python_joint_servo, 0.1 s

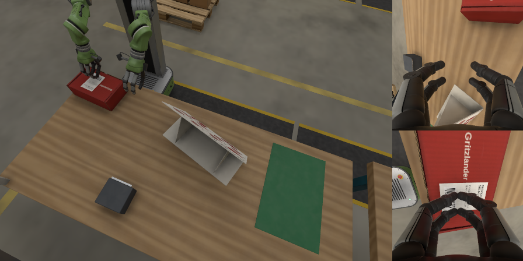R joints -36 29 55 17 30 -114 75, 588 114 918, 20 -2 -98, 98 -4 20, 0, tips 18 -6 146, 18 7 146, -18 6 146, -18 -7 146. L joints 30 9 78 27 54 -109 14, 635 406 996, 49 -9 -87, -87 -10 -48, 48, tips 19 32 147, 18 -32 147, -18 -32 147, -18 32 147. Torso joints 676. Base. Camera 1092 861 1716, -44 -12 -89, -35 94 4
right.servo_j([-0.623, 0.511, 0.965, 0.303, 0.516, -1.987, 1.303])
right.gripper.move(0.000)
right.move_thumb(0.018, -0.006, 0.146)
right.move_index(0.018, 0.007, 0.146)
right.move_middle(-0.018, 0.006, 0.146)
right.move_ring(-0.018, -0.007, 0.146)
left.servo_j([0.517, 0.160, 1.354, 0.463, 0.946, -1.895, 0.237])
left.gripper.move(0.048)
left.move_thumb(0.019, 0.032, 0.147)
left.move_index(0.018, -0.032, 0.147)
left.move_middle(-0.018, -0.032, 0.147)
left.move_ring(-0.018, 0.032, 0.147)
torso.move(0.676)
base.move(0.000, 0.000, 0.000)

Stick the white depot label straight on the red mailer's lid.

right.servo_j([-0.622, 0.496, 0.946, 0.317, 0.495, -1.950, 1.286])
right.move_thumb(0.018, -0.004, 0.145)
right.move_index(0.018, 0.004, 0.144)
right.move_middle(-0.018, 0.003, 0.144)
right.move_ring(-0.018, -0.004, 0.144)
left.servo_j([0.517, 0.161, 1.353, 0.462, 0.947, -1.896, 0.237])
